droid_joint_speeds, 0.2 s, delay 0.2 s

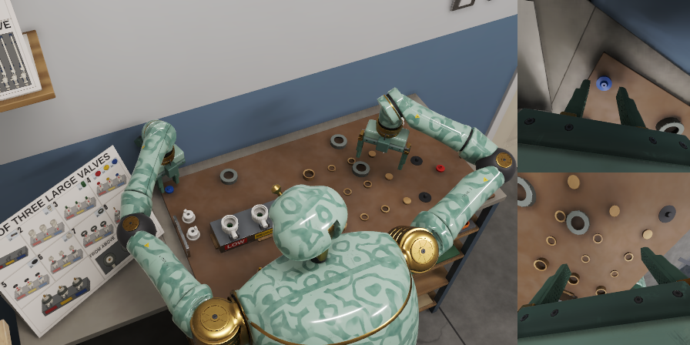R joints 146 75 -111 116 -118 126 -138, 445 -374 148, 0 0 -100, -71 -70 0, 110. L joints 105 22 -81 57 125 -120 93, 675 191 52, -1 0 -100, 30 -95 0, 42. Torso joints 176. Base. Camera -355 362 1348, 58 -26 -78, -40 -92 1

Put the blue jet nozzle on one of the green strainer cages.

[0.00, 0.00, 0.00, 0.00, 0.00, 0.00, 0.00, 0.00, -0.05, 0.01, 0.00, 0.02, -0.06, 0.05, -0.03, 0.62, 0.000, 0.000, 0.000, 0.00]
